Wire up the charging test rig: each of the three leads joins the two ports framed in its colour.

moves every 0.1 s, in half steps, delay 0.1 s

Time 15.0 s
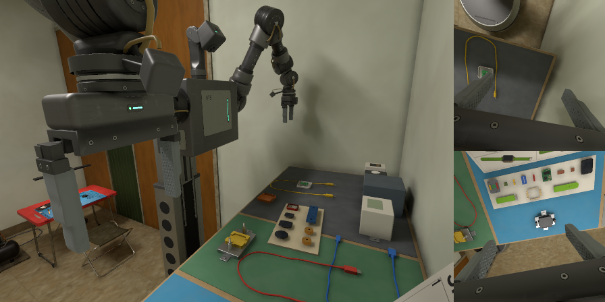C513 R473530305500600500450500413110e432450353 L581535553500600500550500587110e549422517

hold
L500500492
L501500480
L501500455
L503500431
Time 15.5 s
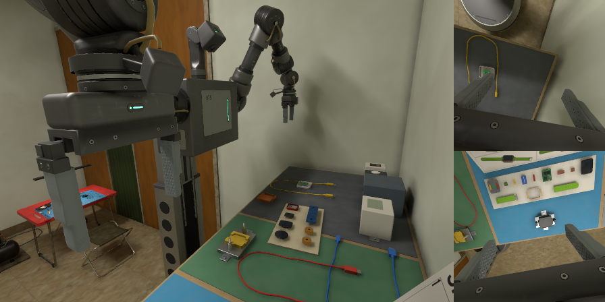C513 R473530305500600500450500413110e432450353 L581535549500600500549500587110e547422513

L503500412e470512439
L504500408e468512440
L503500422e471512451
L503500447e478504474
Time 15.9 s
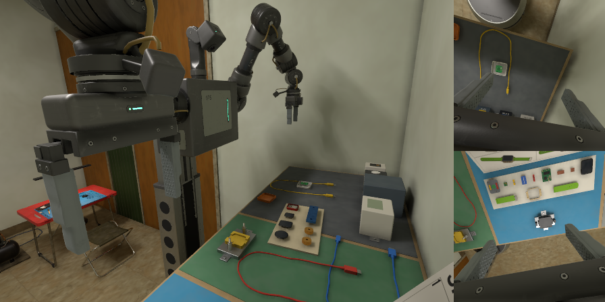C513 R473530305500600500450500413110e432450353 L582535532500600501550499587110e541425501

L503500472e486498497
hold
hold
hold
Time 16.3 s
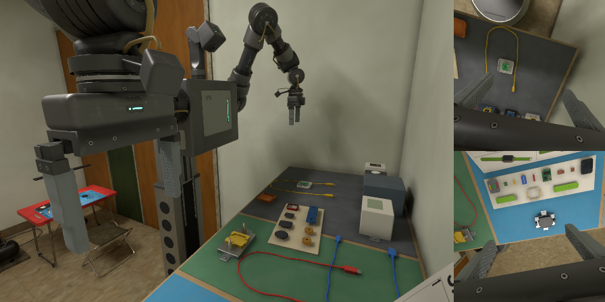C513 R473530305500600500450500413110e432450353 L582535528500600500550500587110e539425500

hold
R500498500 L500498500
R500490500e500490500 L500490500e500488500
R500474502e500474500 L500474502e500474500
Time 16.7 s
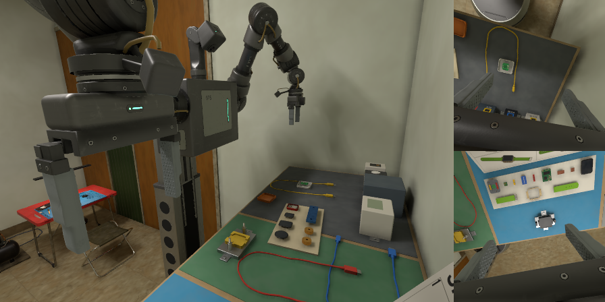C513 R473529305500600500450500413110e432449353 L582534528500600500550500587110e539424501

R500456502e500458500 L500458502e498458500
R500444502e501450502 L500446502e494452500
R500444500e503450503 L500444500e492452500
R500452500e502454500 L500452500e496454501
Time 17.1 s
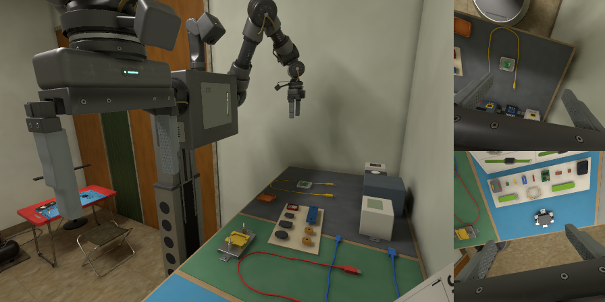C513 R473520305500600500450500413110e432442353 L582525528500600500550500587110e539417501

R500458500e500456500 L500458500e502456500
R500458500e498456500 L500458500e502456500
R500456500e500456500 L500456500e500456500
R500462500e499460498 L500464502e506460500
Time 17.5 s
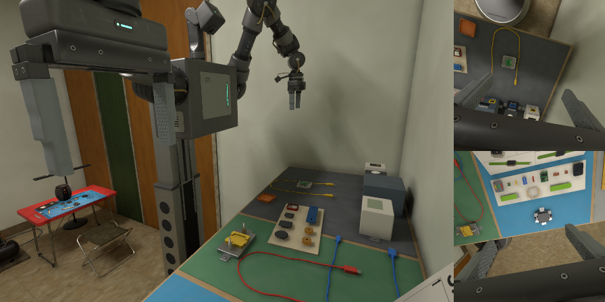C513 R473510305500600500450500413110e432431353 L582515528500600500550500587110e538406501

R500476502e497470495 L500476502e513468499
hold
hold
R500500498
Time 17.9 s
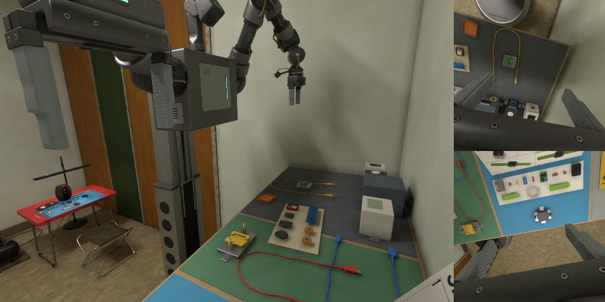C513 R473508305500600500450500413110e432427353 L582512528500600500550500587110e540402501

hold
hold
hold
Le498490518
